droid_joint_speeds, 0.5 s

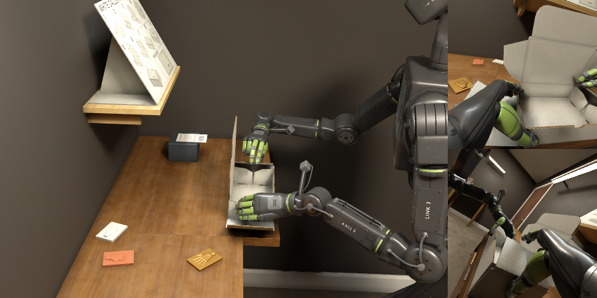R joints 36 16 -16 60 100 -88 -87, 503 -72 896, -4 66 -75, -4 75 66, 96, tips 15 -17 121, 24 104 125, 6 105 125, -10 40 62, -22 40 56. L joints -10 15 -15 118 7 -39 61, 451 106 855, 40 -65 -65, -90 -42 -13, 96, tips 15 11 122, 24 -99 126, 4 -106 126, -12 -107 122, -28 -105 102. Torso joints 457. Base. Camera 205 1295 1593, 26 -87 -42, -95 -30 3

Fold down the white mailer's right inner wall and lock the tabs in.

[0.00, -0.01, 0.00, 0.01, -0.01, 0.01, 0.01, 0.06, 0.002, 0.010, 0.003, 0.000, 0.000, 0.000, 0.000, 0.000, 0.000, 0.000, -0.001, 0.006, -0.001, 0.000, 0.002, 0.00, 0.00, 0.00, 0.00, 0.00, 0.00, 0.00, 0.14, 0.000, 0.000, 0.000, -0.001, 0.005, 0.002, -0.003, -0.003, 0.000, 0.000, 0.000, 0.000, 0.000, 0.000, 0.000, 0.000, 0.000, 0.000, 0.000]
